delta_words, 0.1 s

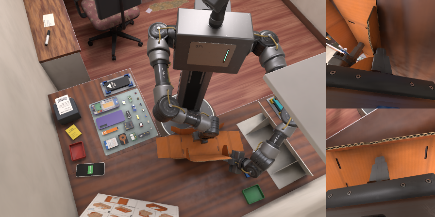R 251 1339 496, -2 99 17, 98 -1 18, 0. L 363 1301 374, -54 72 44, -18 41 -89, 0. Base. Camera 1352, 3 89 46, 100 -3 0

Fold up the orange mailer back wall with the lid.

R right 1 down 8 tipaway 0 L left 3 up 7 away 16 tipaway 1 cw 1 tipleft 1 open 1
